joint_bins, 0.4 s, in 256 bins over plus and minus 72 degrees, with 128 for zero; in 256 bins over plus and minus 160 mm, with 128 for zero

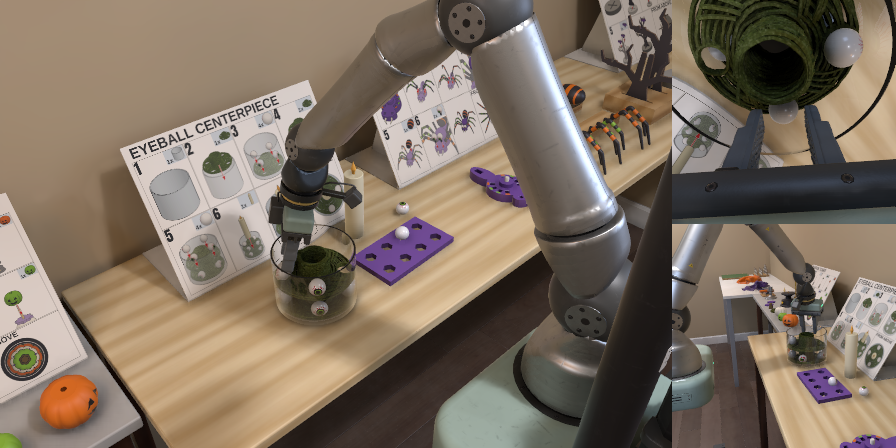R joints -16 24 -2 115 19 31 125, 508 157 104, 14 19 -97, -81 58 0, 35. Torso joints 508. Base. Camera -196 608 788, 63 -50 -60, -64 -76 -4

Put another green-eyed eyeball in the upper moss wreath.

145 114 130 137 135 140 100 81 128 128 128 128
